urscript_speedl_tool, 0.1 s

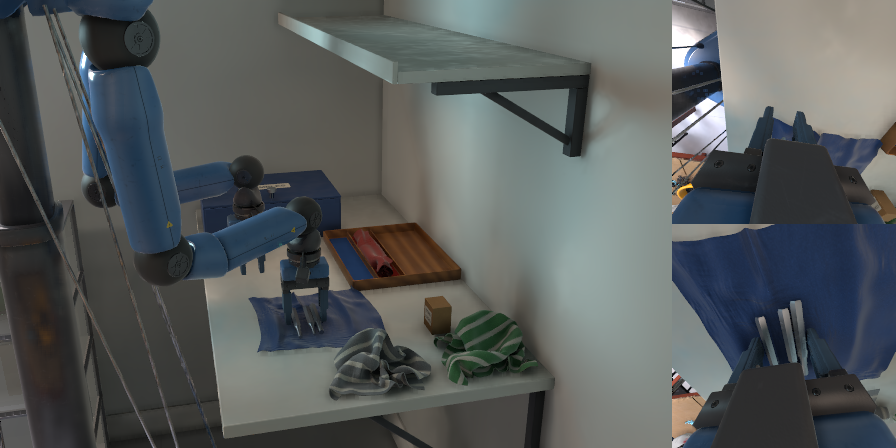R -72 694 1309, 0 100 0, 98 1 19, 64. L -198 648 1458, 0 100 0, 97 0 23, 30. Base. Camera 709, 0 35 94, 100 1 0

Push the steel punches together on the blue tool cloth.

speedl(in_tool([0.002, 0.005, 0.001, 0.00, 0.00, 0.00]), a=5) # right
rq_move(93) # right
speedl(in_tool([0.000, 0.000, 0.000, 0.00, 0.00, 0.00]), a=5) # left
rq_move(173) # left
set_base([0.000, 0.000, 0.00])
